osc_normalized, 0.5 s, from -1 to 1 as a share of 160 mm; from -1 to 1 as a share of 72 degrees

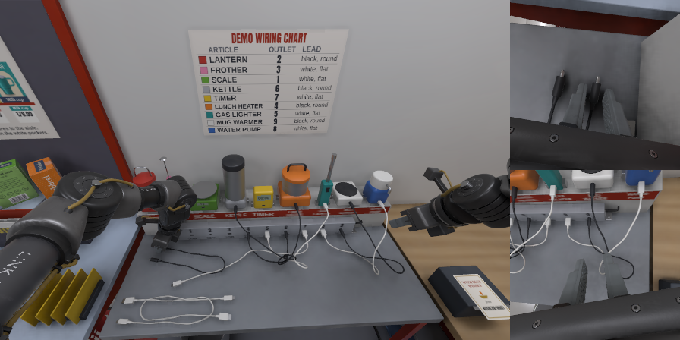R 498 -407 246, 50 12 -86, 23 -97 0, 23. L 621 307 19, 7 43 -90, 99 -16 0, 23. Base. Head -3 36. Camera 138 -5 694, 81 -4 -59, -5 -100 0

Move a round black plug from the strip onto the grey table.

[0.000, 0.000, 0.000, 0.000, 0.000, 0.000, 0.58, -0.004, 0.003, -0.004, 0.000, 0.000, -0.007, 1.00, 0.000, 0.000, 0.000, 0.000, 0.000]
